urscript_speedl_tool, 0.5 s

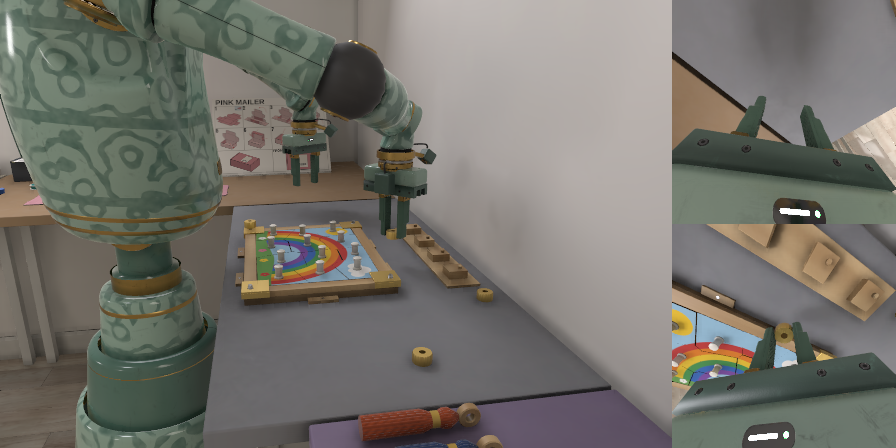R 106 289 907, -1 100 -1, 77 0 -64, 25. L -83 272 1296, 0 100 -1, -74 -1 -68, 50. Base. Camera 357, 0 29 96, 100 1 0

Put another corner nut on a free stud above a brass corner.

speedl(in_tool([0.157, -0.226, -0.003, 0.00, 0.00, -2.02]), a=5) # right
rq_move(254) # right
speedl(in_tool([0.000, 0.000, 0.000, 0.00, 0.00, 0.00]), a=5) # left
rq_move(140) # left
set_base([0.000, 0.000, 0.000])
